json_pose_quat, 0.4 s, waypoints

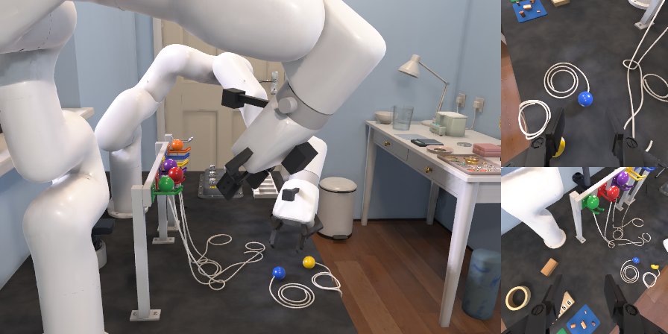R 343 -373 338, -44 44 -79, 71 70 0, 56. L 490 -75 77, -36 -59 -73, -85 52 0, 56. Camera 264 -987 547, 14 95 -29, 99 -14 2
{"right": {"position": [0.343, -0.373, 0.338], "rotation": [0.301, -0.364, -0.873, -0.124], "gripper": 0.056}, "left": {"position": [0.490, -0.075, 0.077], "rotation": [0.321, 0.456, -0.810, 0.180], "gripper": 0.056}}

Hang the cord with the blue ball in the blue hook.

{"left": {"position": [0.472, -0.103, 0.042], "rotation": [0.322, 0.455, -0.810, 0.180]}}
